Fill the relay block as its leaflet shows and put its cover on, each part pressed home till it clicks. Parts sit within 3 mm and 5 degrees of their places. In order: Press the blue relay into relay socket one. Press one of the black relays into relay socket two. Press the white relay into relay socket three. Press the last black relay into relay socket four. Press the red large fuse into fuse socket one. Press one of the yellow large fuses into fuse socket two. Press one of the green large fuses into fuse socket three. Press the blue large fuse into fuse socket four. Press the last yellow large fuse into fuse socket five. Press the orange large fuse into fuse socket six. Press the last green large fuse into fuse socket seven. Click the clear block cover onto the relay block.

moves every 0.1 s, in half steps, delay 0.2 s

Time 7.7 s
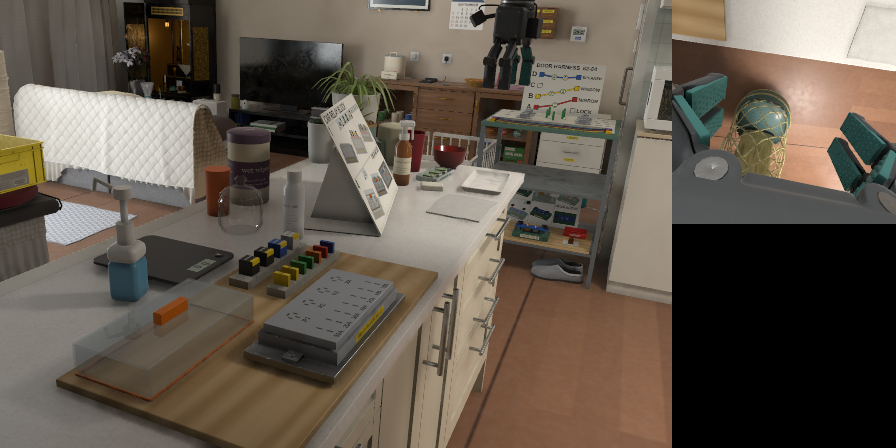C519 R582533555500600499555501583112e687418577

hold
B503500504
B511500515
B522501530
R491504499 B532501544
B540502556
R495502497 B546503565
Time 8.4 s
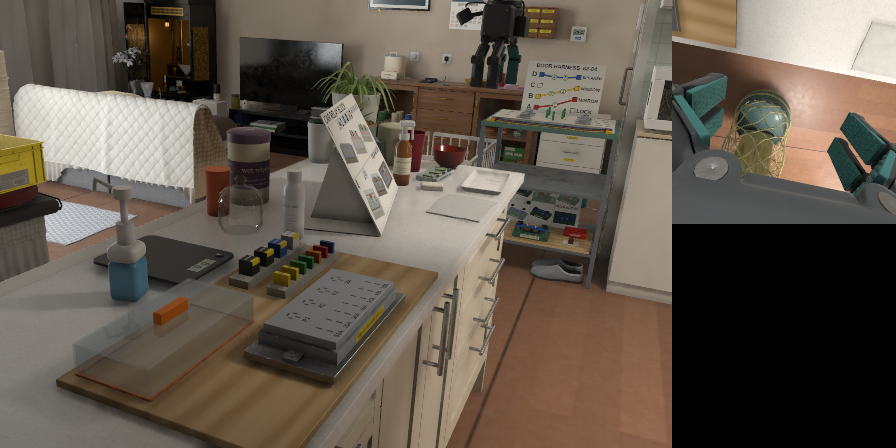C519 R568533549499600499548501588112e670418579

R498500496 B551503569
B553503571
B551503570
B548503565
B542502557
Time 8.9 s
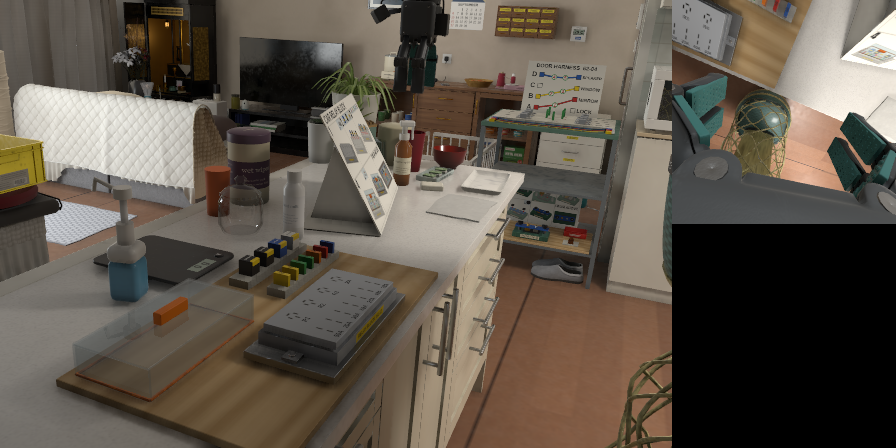C519 R526534521500600499524501597112e617418577

B533502545
B524501533
R506498502 B513501516
R507496504
hold
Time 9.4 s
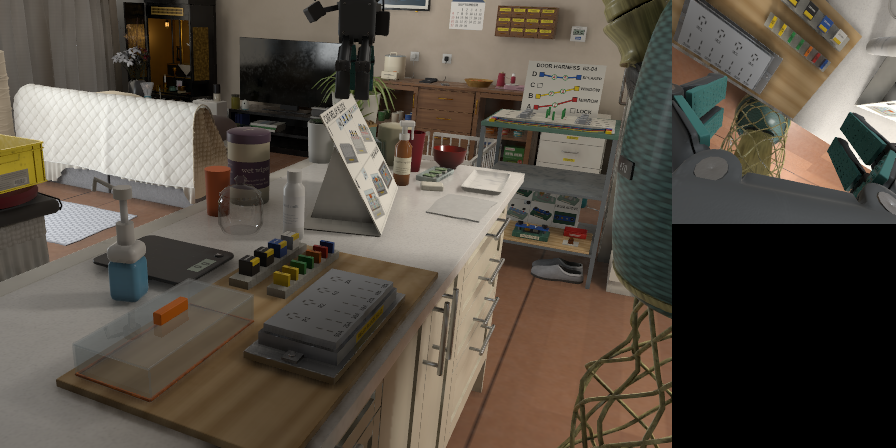C519 R505534500500600500510500600112e588418569

hold
hold
hold
hold
R504502500500500500460 B500500500
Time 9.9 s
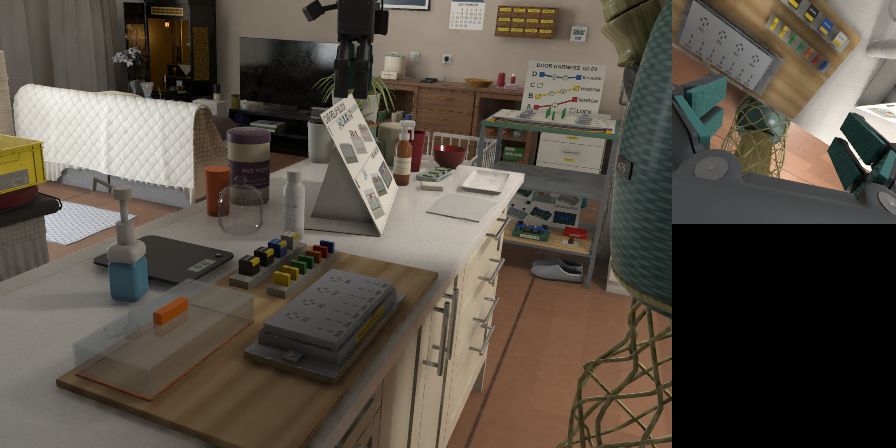C519 R506533501500600499510501600112e588418569

R513520499500506500460
R522544495500512500460
R532566494500516500460
R536580495500520500462e485500467
R534590495502522501500e476504459
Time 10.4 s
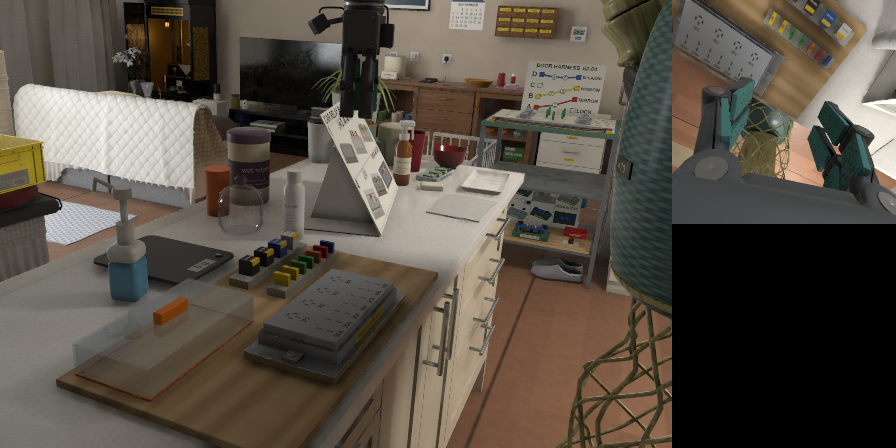C519 R510542500500600499517501599057e587417566

R525590497502522501500e473506452
R522592495500522500500
R519588496500520500500
R517574499500518500500
R512556500500514500500
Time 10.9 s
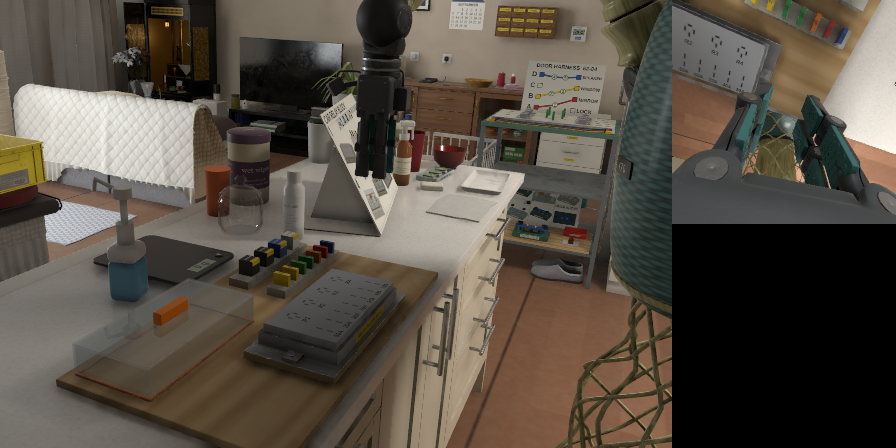C519 R518567499500600500537500593034e579419552

R507530500
R503510499
hold
hold
R474504512e488512516
R448510526e473524528
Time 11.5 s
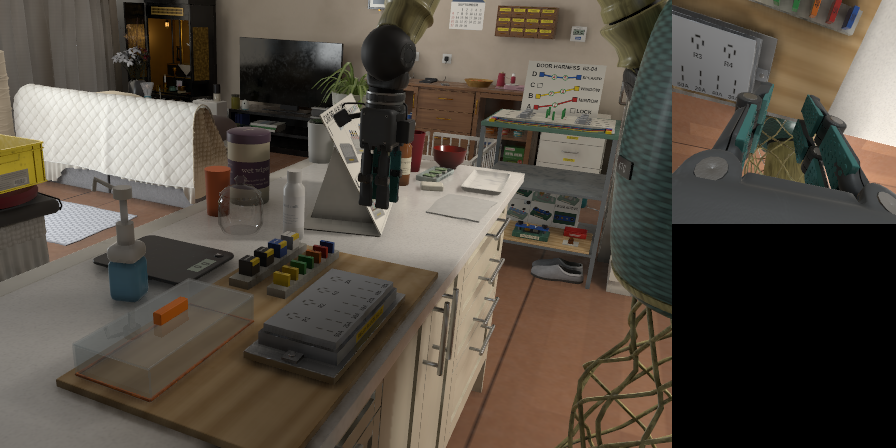C519 R519575499500600500542500591034e575421547

R425516540e461534535
R413520547e455542538
R409526547e453548537
R412530546e452550531
R412536546
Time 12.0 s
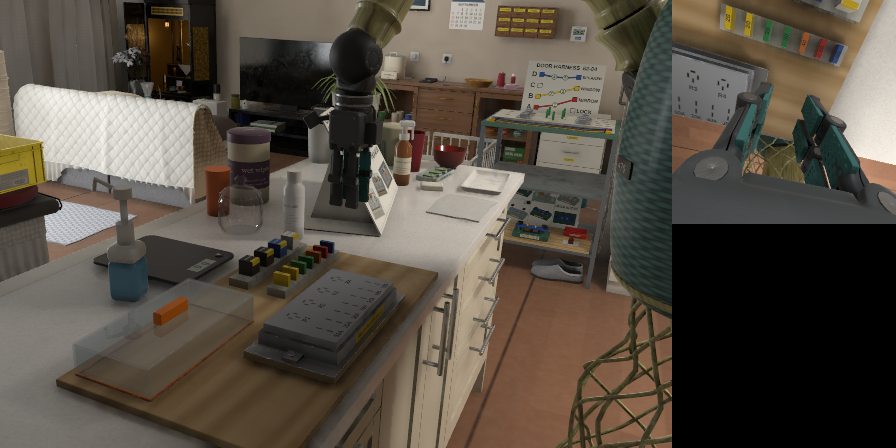C519 R502578508501600500542500591034e565431556

R415542545
R419556541499498502500
R430564536
R453568525e457560508
R475558513e468544501
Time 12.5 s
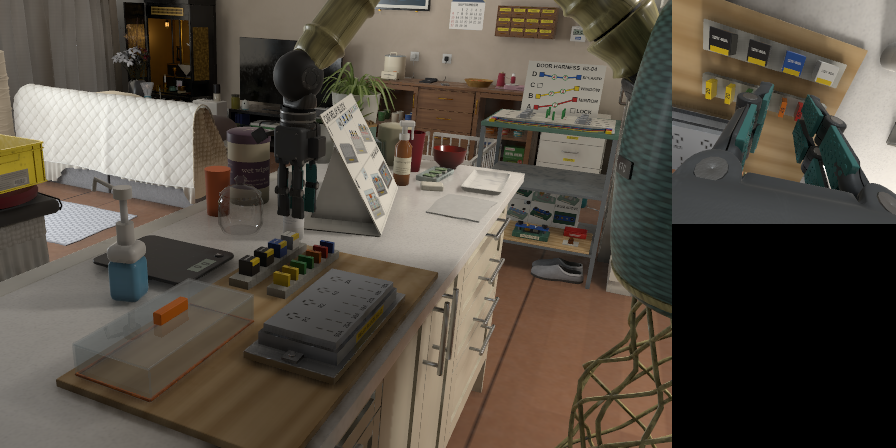C519 R479590520501600499542500591034e551448563

R492534502
hold
hold
hold
R500510500
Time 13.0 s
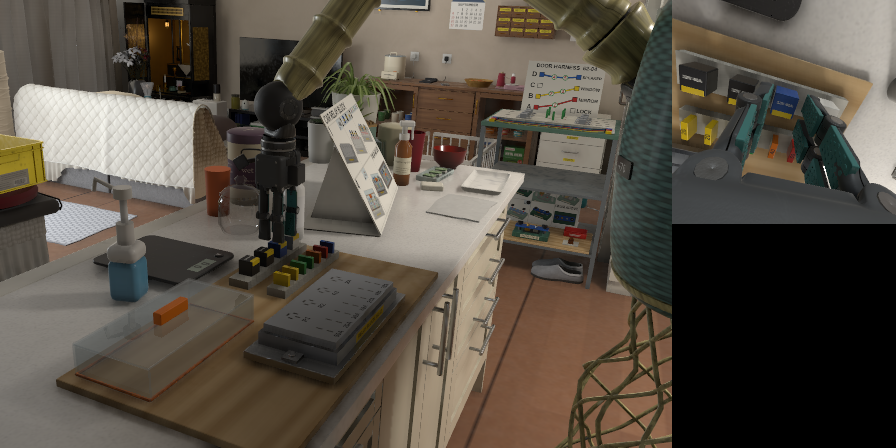C519 R474601523500600499542501591034e546454563

R500522500
R500532500
R500534500
R500524500
hold
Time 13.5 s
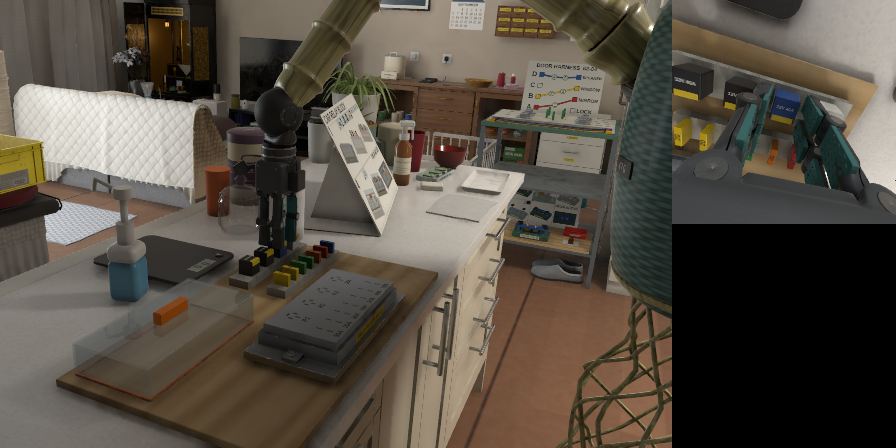C519 R474606523500600499542501591034e544458561

hold
hold
R500500500500500500466
R500500500
hold
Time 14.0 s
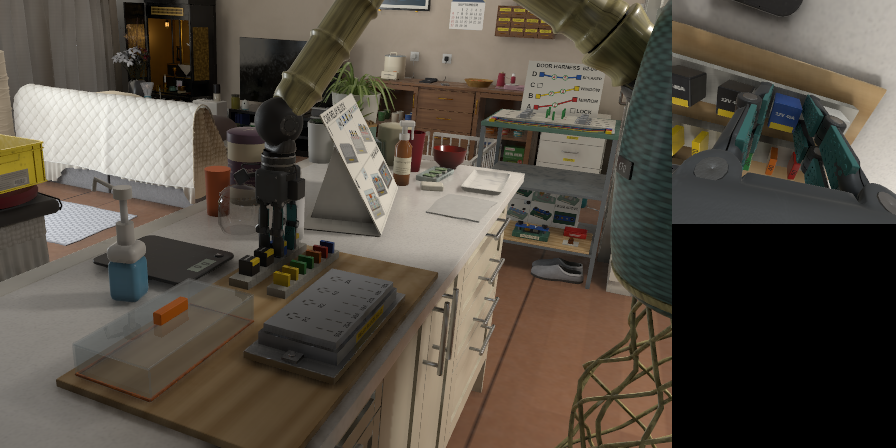C519 R474608523500600499542501591034e543458561

hold
R500494500
R500472500
R502446497e522468509
R506426480e528460504
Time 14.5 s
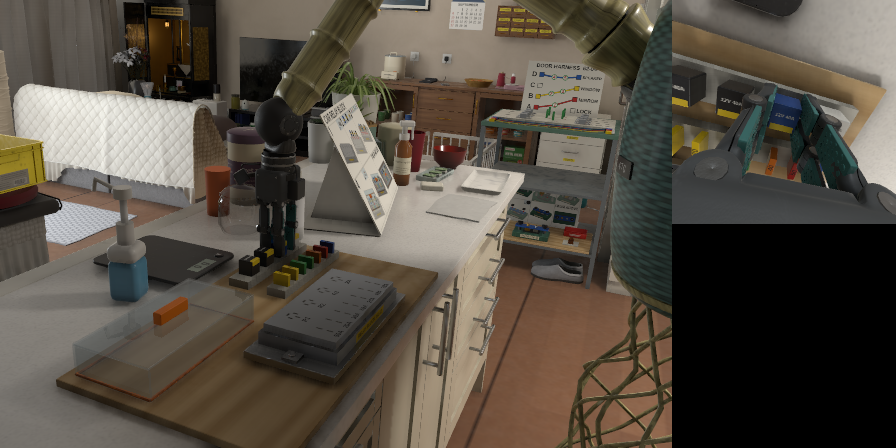C519 R474607523500600499542501591027e544457561

R508424458e527458487
R510450428e514470459
R514478407e500484441
R516496396e494492430
R517498395e493496429
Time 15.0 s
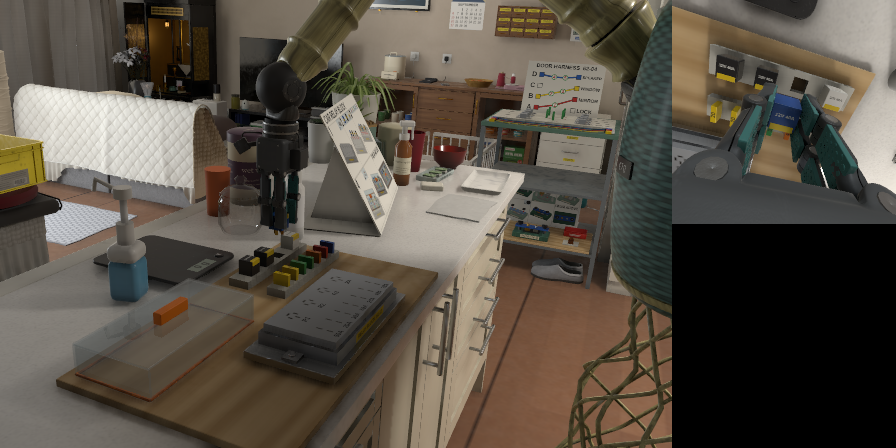C519 R476591512500600499542501591027e549448554

R519498396e494498430
R516498399e496500431
R517498397e497502430
R517500397e499504431
R517498397e499506431
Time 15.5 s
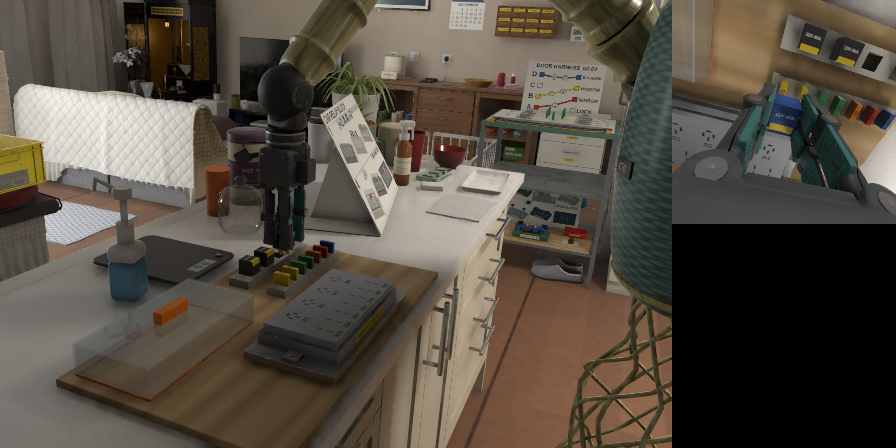C519 R481591484500600500542500591027e548447534

R517500397e501508432
R517500397e501510432
R517504402e502514433
R514512419e500518443
R509520444e495520459
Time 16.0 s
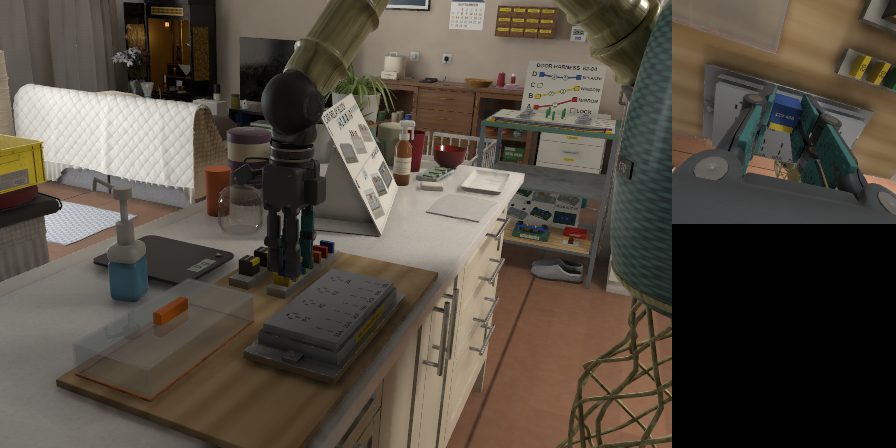C519 R485591456500600499542500591027e548450515

R505514473e496512481
Re498504496
R500500500
hold
R500500500502500501500
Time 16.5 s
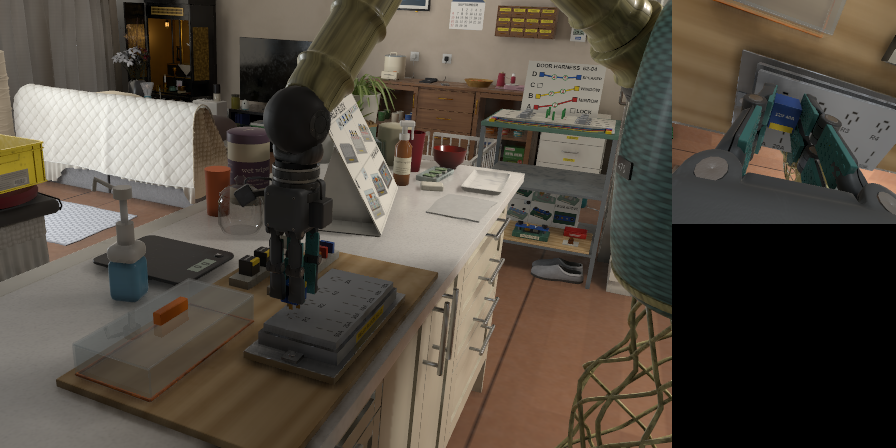C519 R487594446500600499542501591027e547453509

hold
R500504500
R501516498
R501522498
R498520499
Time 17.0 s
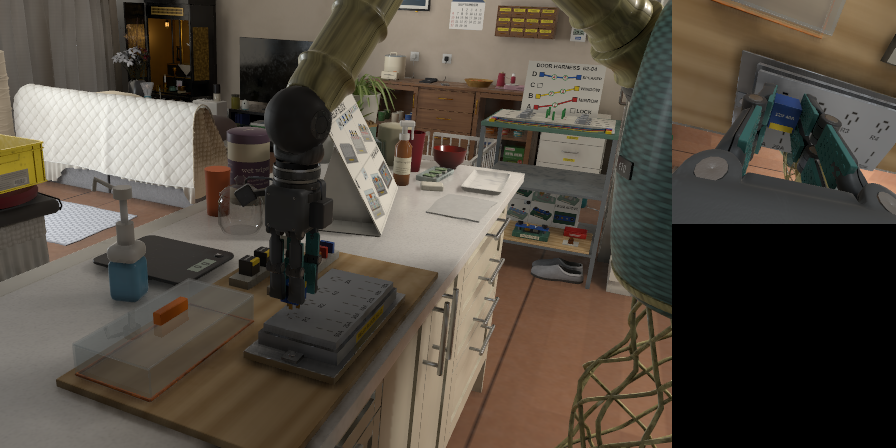C519 R487594445500600500542500591027e547453508

R500514500
R500516500
R500522500
R500526500
hold
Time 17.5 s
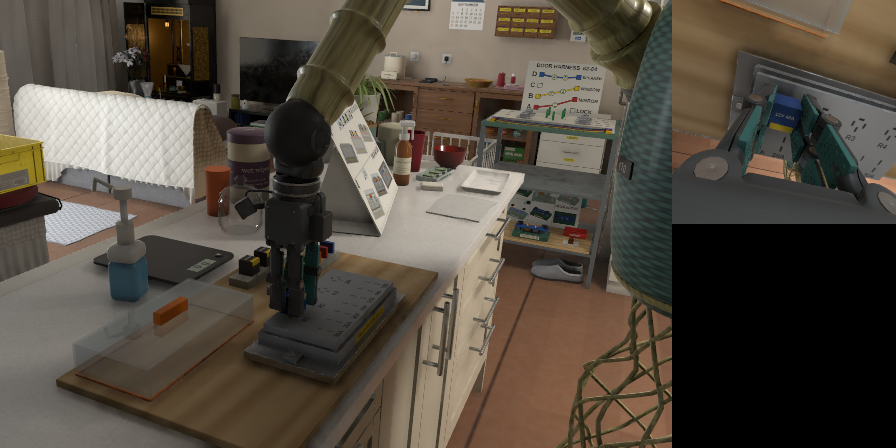C519 R487599445500600500542500591027e546456507

R500506500e495504508
R500500500e496502510
R500498500e500500504
Re502498501
hold
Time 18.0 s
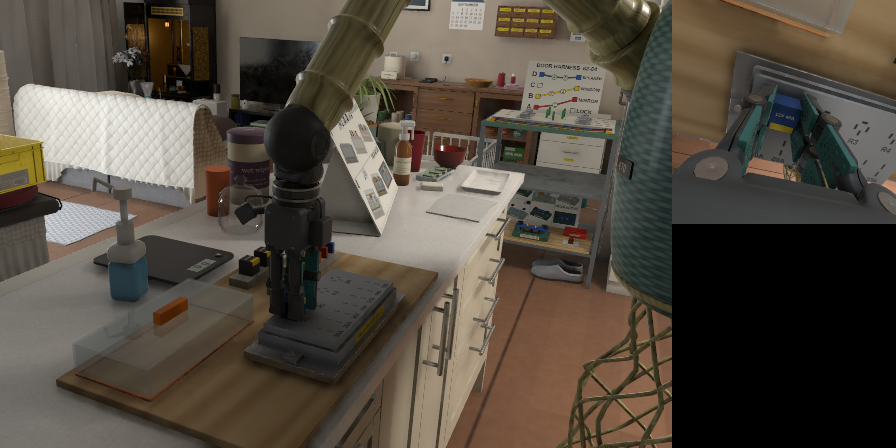C519 R487600445500600500542500591027e545456508

hold
R500498500500500500510
R500498500500500500507
hold
hold
R500486500
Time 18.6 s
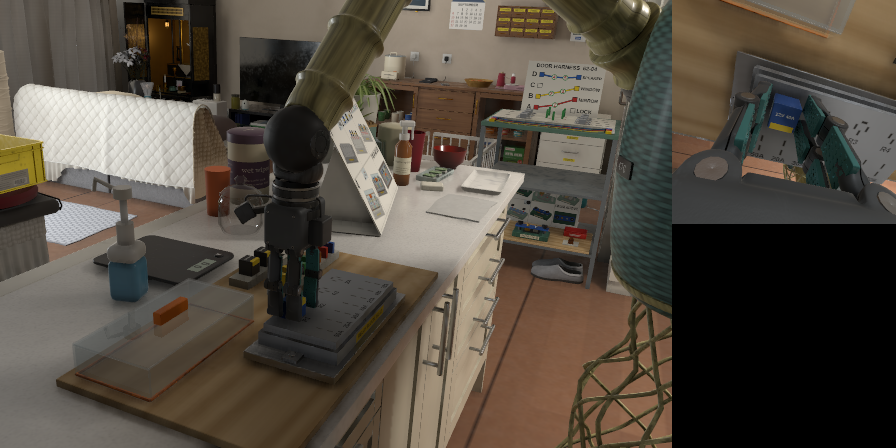C519 R487600445500600500542500591034e545456508

R499460502
R492448523
R477462559
R463482588
R459496599e487500577
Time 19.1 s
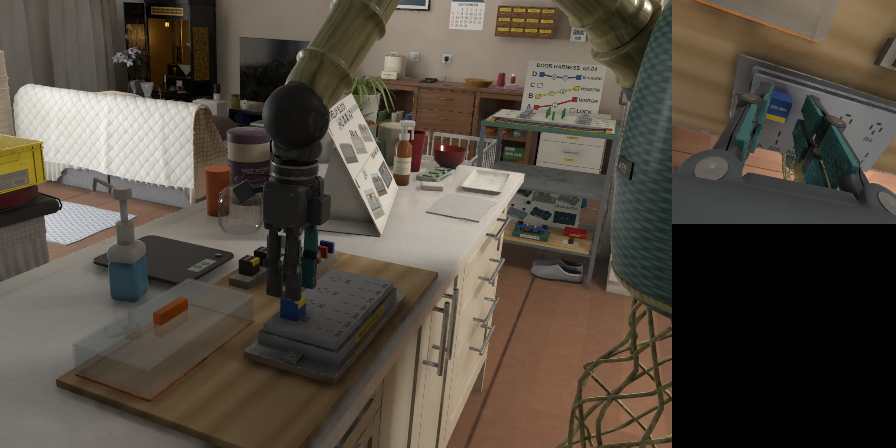C519 R485591451499600500542500591034e548451513

R459502599
R460502598
R460500598
R461500596e491510570
R458508596
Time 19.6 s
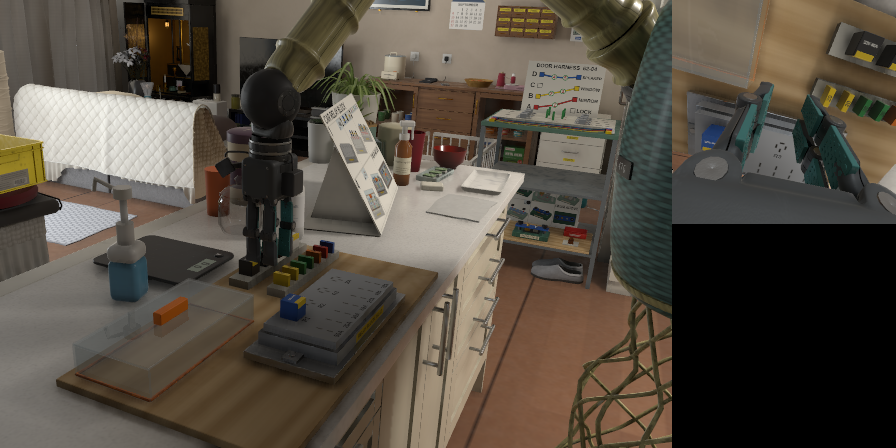C519 R473591478500600499542501591034e545452533

R459520595
R469534575
R480546547
R489540521
R496518507
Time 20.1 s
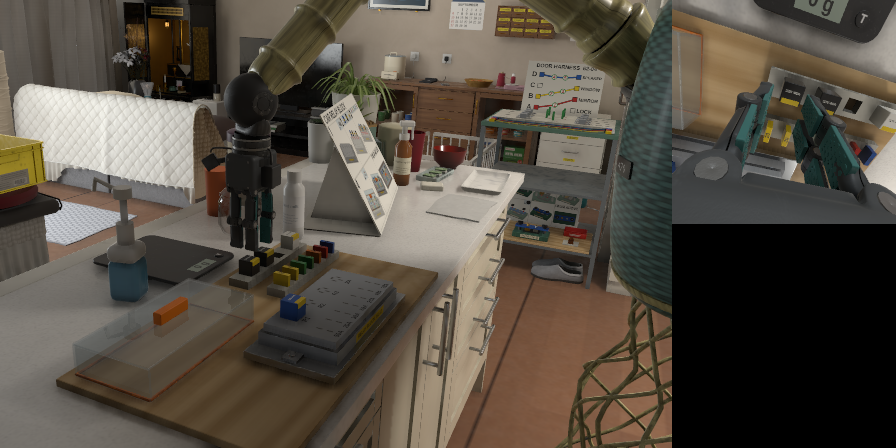C519 R464598499500600499542501591034e540459546

hold
hold
hold
hold
R501512498
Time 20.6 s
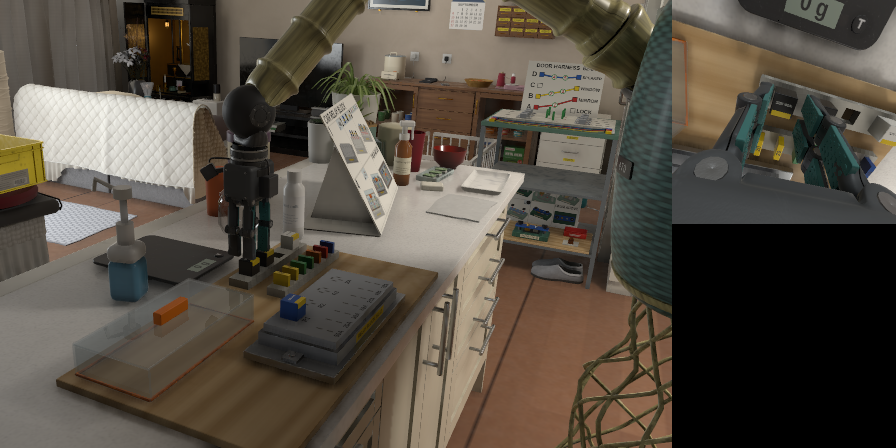C519 R464600500500600500542500591034e540460546

R501524498
R501534498
R500534500e488524504
R500522500e491518506
R500506500e496506502
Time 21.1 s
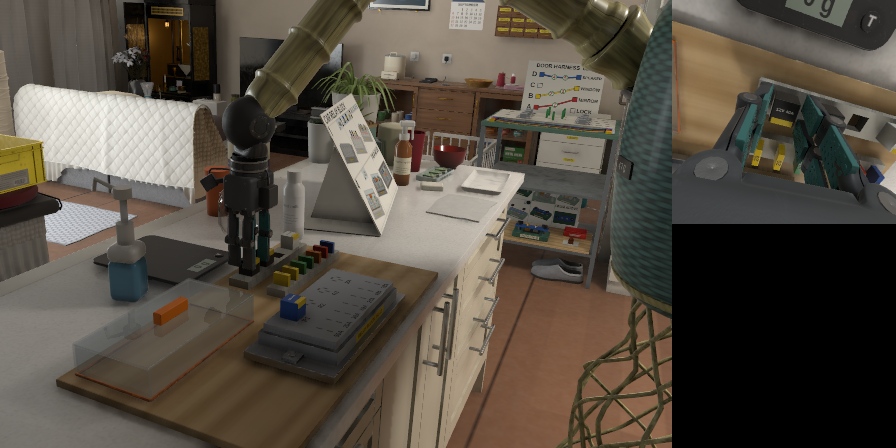C519 R464607500500600500542500591034e537464545

Re500498500
hold
R500500500500500500466
hold
hold
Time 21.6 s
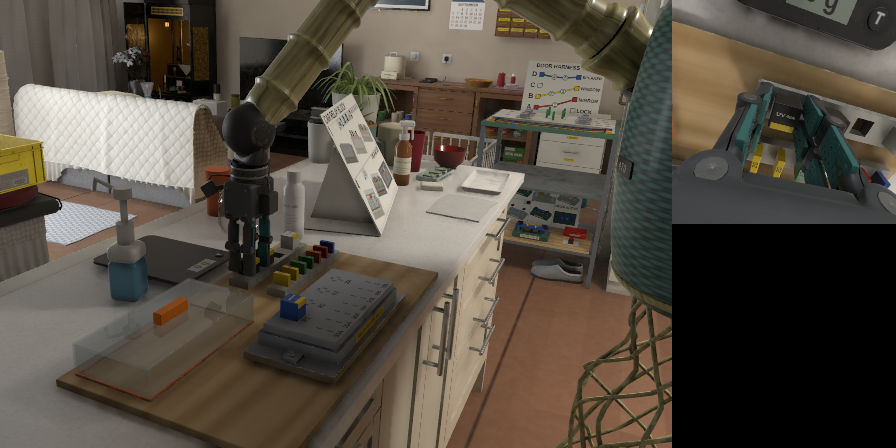C519 R464608500500600500542500591033e537465546

hold
R501496498
R500474500
R501450498
R511428486
R524428470
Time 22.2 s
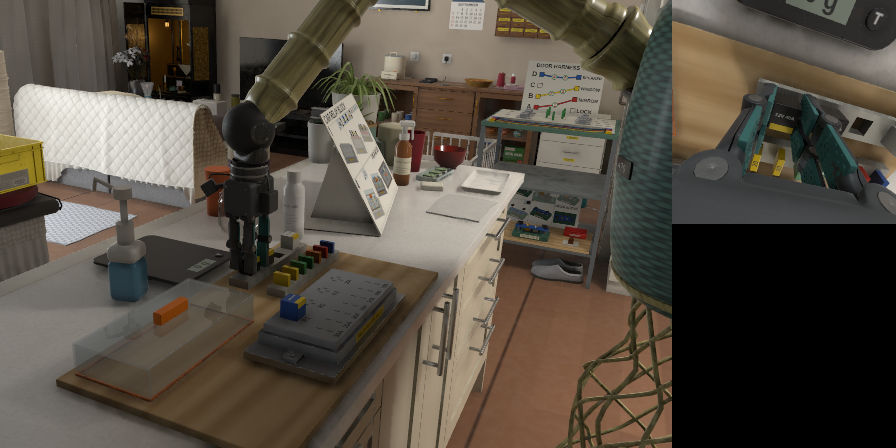C519 R463604500500600500542500591027e539462546

R534446446
R546476427
R552492417e513480454
R555498417498500499500e511484453
R554498418e513484446
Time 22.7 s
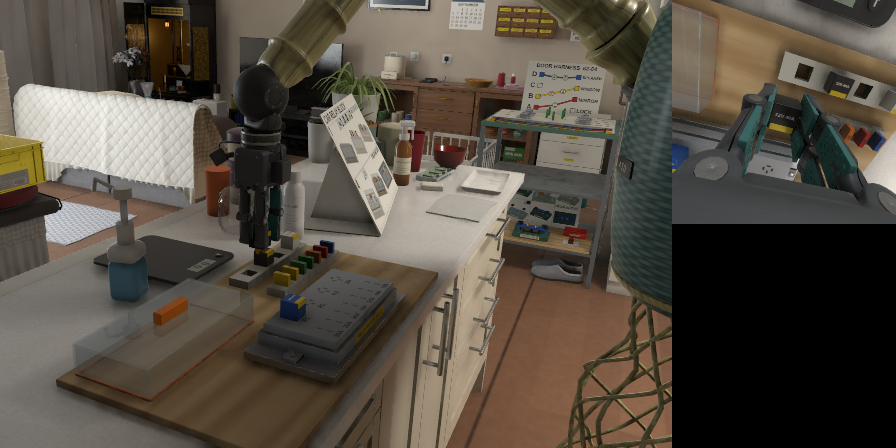C519 R472591487500600500542500591027e545451537

R555498417e515484443
R553500415e513488442
R551504419e513490442
R541512438e508498450
R529520457e501506465
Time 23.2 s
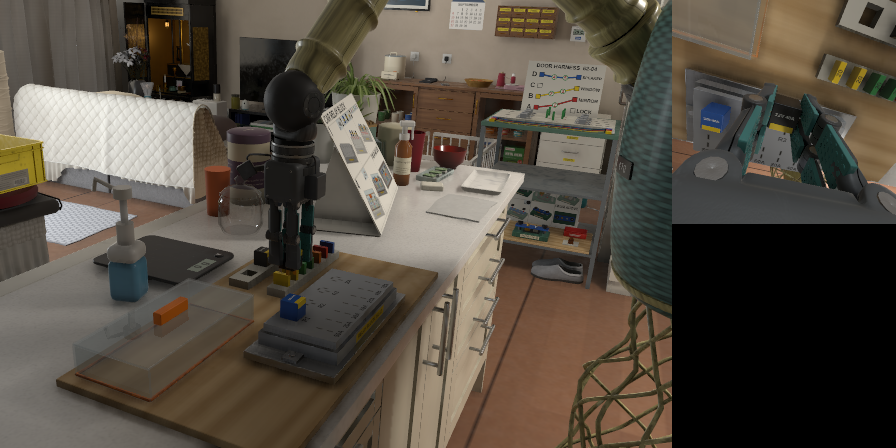C519 R487591465500600499542501591027e549447521

R514514478
hold
hold
hold
R502510501
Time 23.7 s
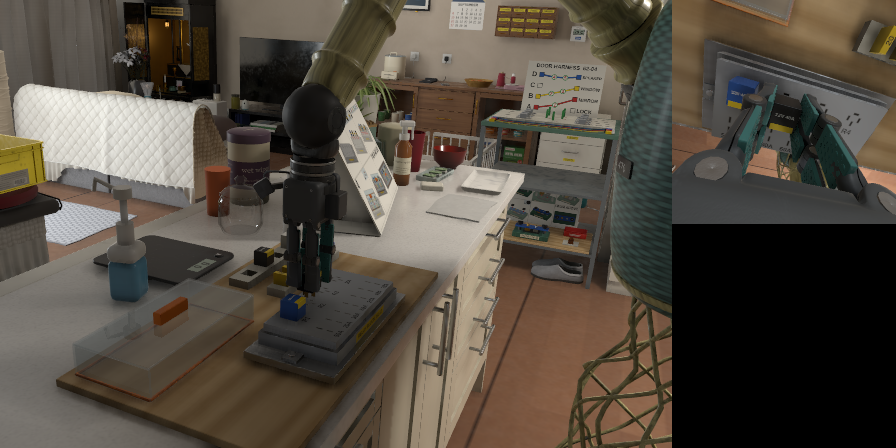C519 R492594457500600499542501591027e549448517

R500520500
R500520500
R500514500
R500514500
R500518500
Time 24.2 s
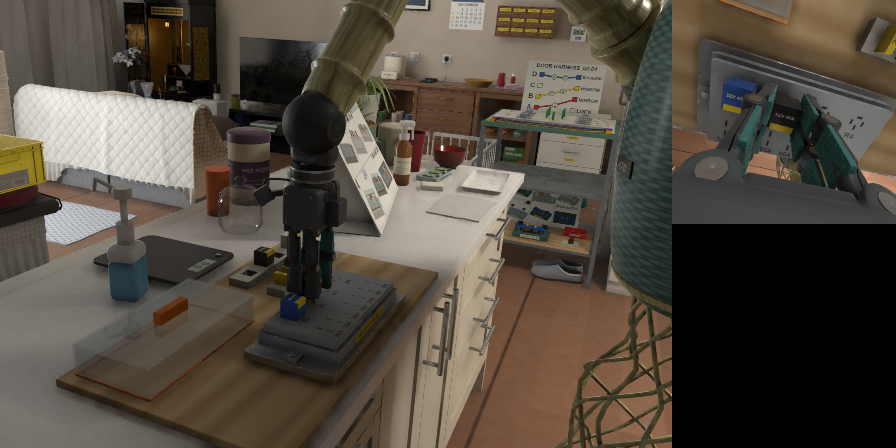C519 R492598457500600499542501591027e548450515

R500524500
R500524500
R500514500
R500500500
R500498500
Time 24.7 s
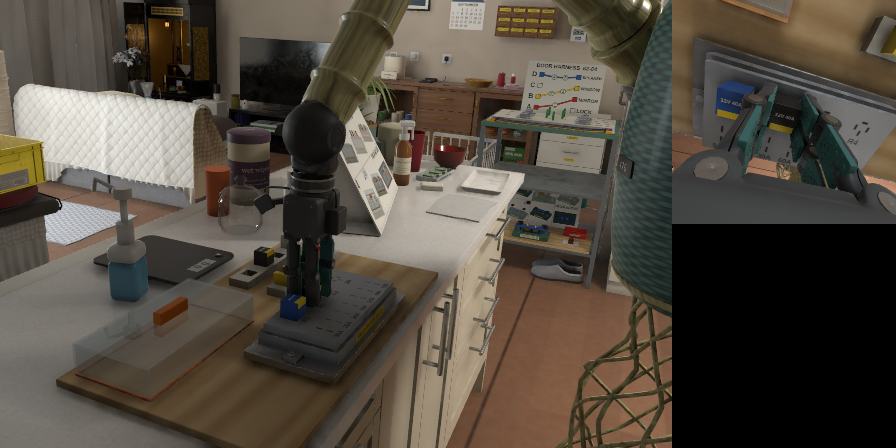C519 R492600457500600499542501591027e547451514

hold
hold
R500498500500500500510
R500498500500500500507
hold
hold
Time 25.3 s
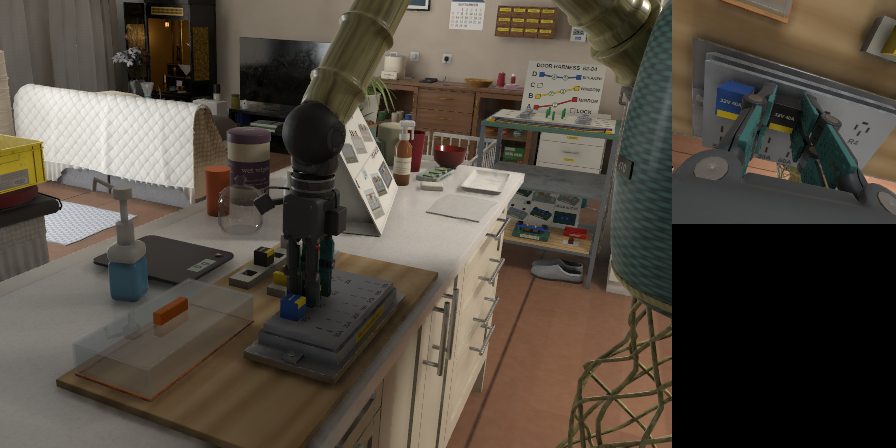C519 R492600457500600499542501591033e547451514

R502486501
R502460501
R498450522e515472536
R491462558e509478560
R484482589
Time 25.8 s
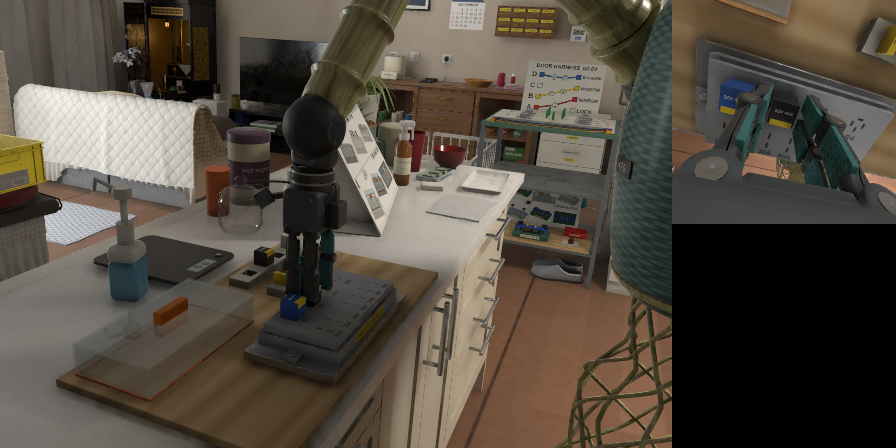C519 R492595457500600499542501591034e550447518

R482494600
R484498601
R485500599e499498573
R484500601e501500574
R484502601e503502570
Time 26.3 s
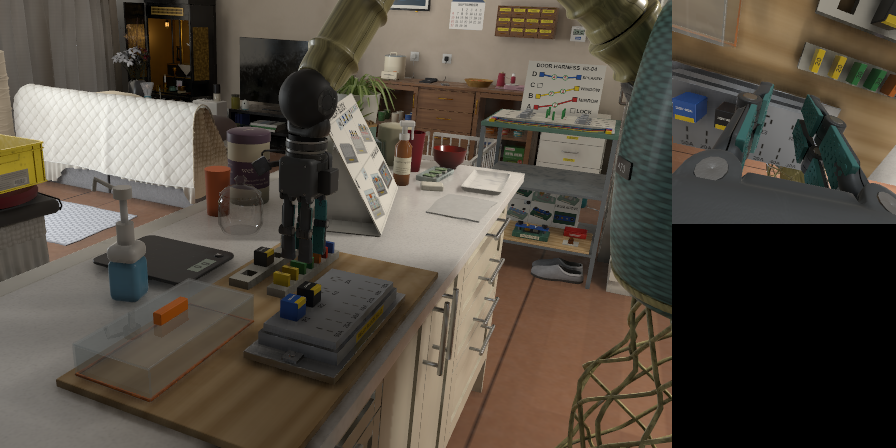C519 R488591482500600499542501591034e551444537

R485502599e504502569
R486500597e505504567
R485500599e508504566
R483502598e508508566
R483510598e504514564
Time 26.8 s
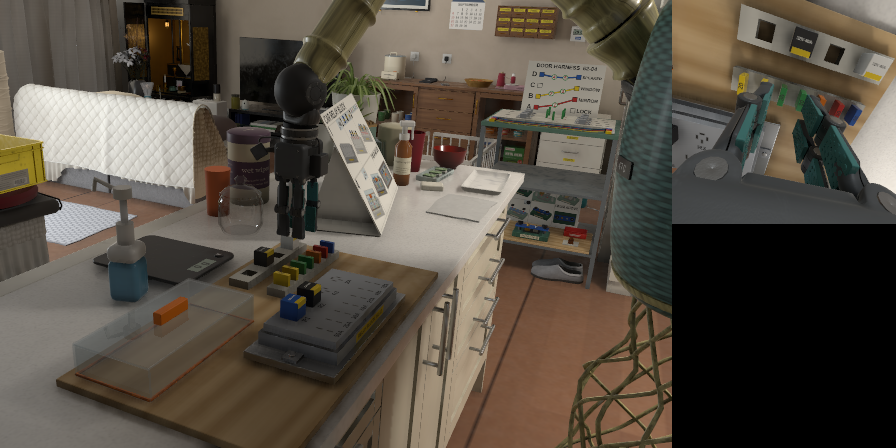C519 R484591509500600499542501591034e552445557

R485522595e500520559
R488534575
R492546547
R496540521
R500518504
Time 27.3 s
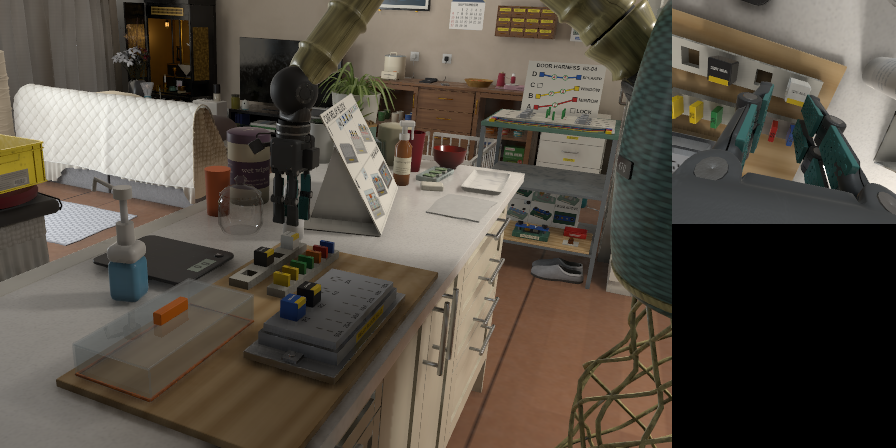C519 R479597533500600499542501591034e551451571

hold
hold
R500500500
R500502500
R500510500
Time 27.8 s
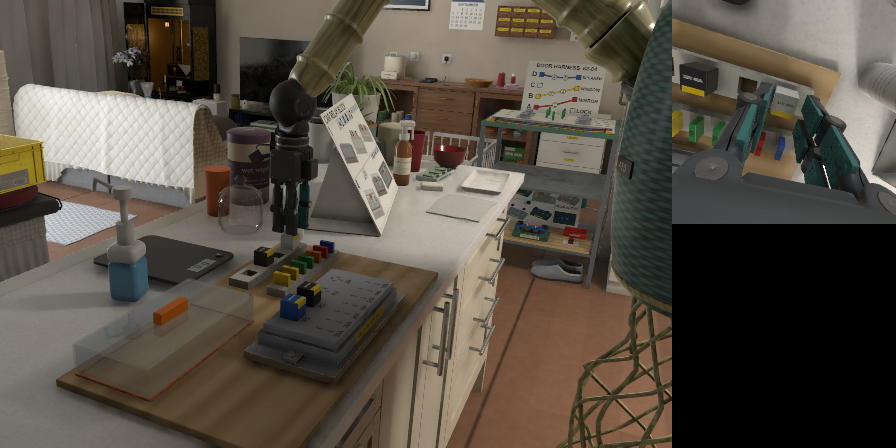C519 R479601534500600499542501591034e550452570

R500520500
R500530500
R500534500
R500522500
hold
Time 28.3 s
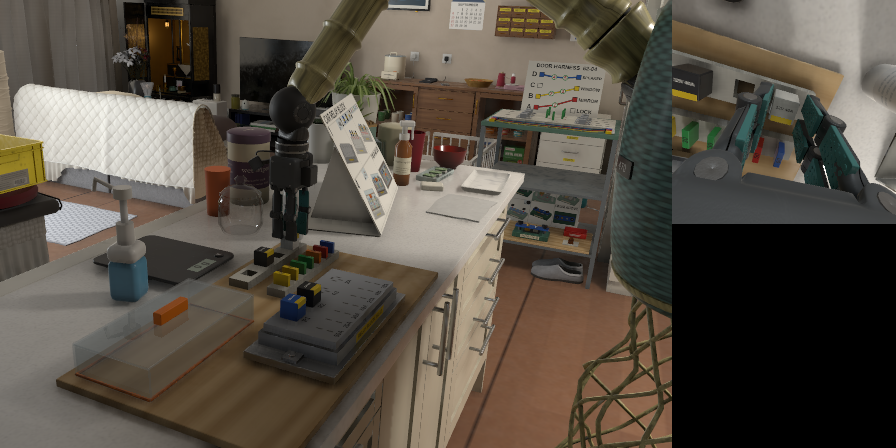C519 R479606534500600499542501591034e547455569

R501498498
hold
hold
hold
R500498500500500500466
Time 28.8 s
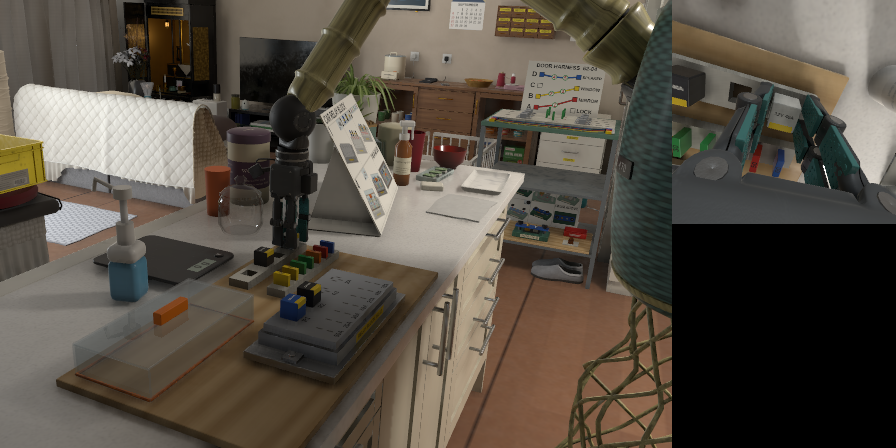C519 R479608534500600499542501591034e547456569

hold
hold
hold
R500486500
R500458500e519480512
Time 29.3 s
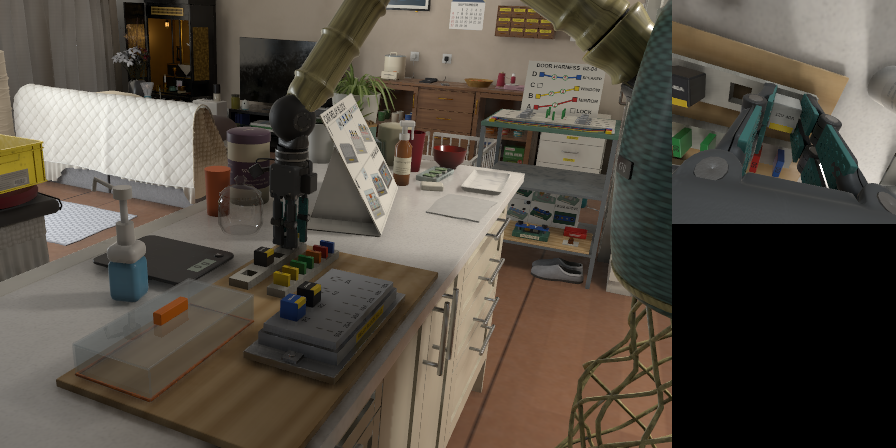C519 R479608534500600499542501591027e547456569

R503434488e528464508
R511424467e530456493
R517438440e524458470
R521468414e507472448
R527490401e497482434
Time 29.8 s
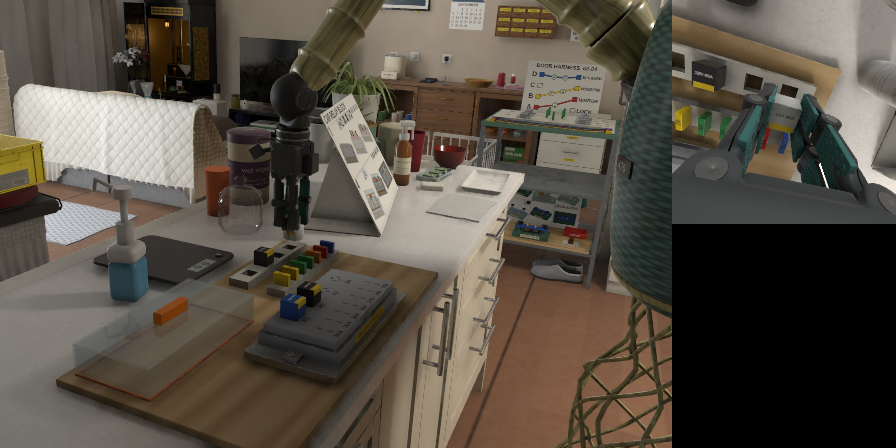C519 R480594530499600499542501591027e554446567

R526496398e494488430
R528498399e494490430
R529498398e495492429
R529498398e497494430
R527498397
